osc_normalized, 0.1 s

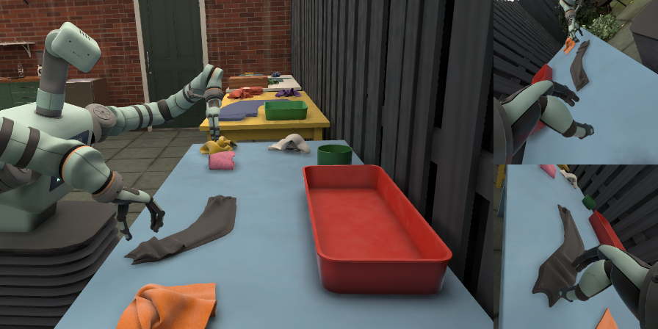R 422 -265 63, 4 3 -100, 76 65 5, 43, tips 13 12 105, 18 68 105, 3 67 105. L 511 253 152, 0 0 -100, -21 98 0, 50, tips 13 -8 105, 18 -71 105, 3 -71 105. Base. Camera 700 -1008 425, -6 96 -29, 100 5 -4

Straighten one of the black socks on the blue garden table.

[-0.008, -0.006, -0.017, 0.000, 0.000, 0.000, -0.01, -0.001, 0.014, 0.000, 0.000, -0.013, 0.000, 0.000, -0.013, 0.000, 0.000, 0.000, 0.000, 0.000, 0.000, 0.000, -0.23, 0.000, 0.000, 0.000, 0.000, 0.000, 0.000, 0.000, 0.000, 0.000, 0.000, 0.000, 0.000]
